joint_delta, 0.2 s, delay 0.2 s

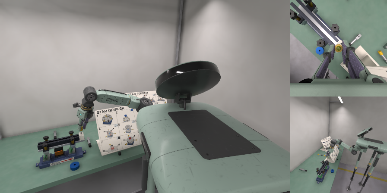R joints -8 111 -69 93 97 -94 -135, 519 486 1063, 19 32 -93, 87 -50 0, 20. Torso joints 605. Base. Camera -404 288 1580, 92 -21 -33, -21 -98 3

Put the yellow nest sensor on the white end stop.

R501491494508492507502480
